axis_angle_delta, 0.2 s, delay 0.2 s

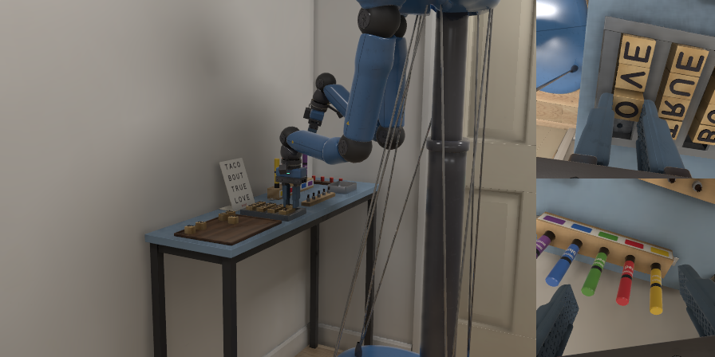R 372 -357 224, 29 -14 -95, -13 97 -19, 94. L 378 -59 43, 0 0 -100, 96 -29 0, 25. Base. Camera -67 2035 531, 24 -95 -18, -97 -24 0

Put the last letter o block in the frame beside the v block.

right position: 0.0 0.0 0.0
left position: 0.1 0.2 -1.0; rotation: -0.54 -0.79 -0.30 0.1; gripper: 4.0
base: 0.0 0.0 0.0
